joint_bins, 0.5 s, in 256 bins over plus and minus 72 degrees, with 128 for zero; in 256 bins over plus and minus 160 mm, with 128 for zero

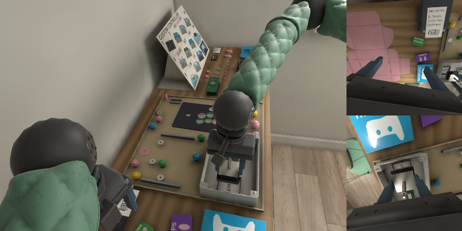R joints 97 24 -97 112 -87 83 -18, 647 70 896, 0 0 -100, 96 26 0, 52. L joints 106 62 -94 105 99 -98 43, 741 394 1043, 0 0 -100, 0 -100 0, 110. Torso joints 562. Base. Camera 514 461 1447, 46 -61 -65, -84 -52 -11

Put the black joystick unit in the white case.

127 128 128 129 128 128 128 96 128 128 128 128 128 128 128 255 128 128 128 128
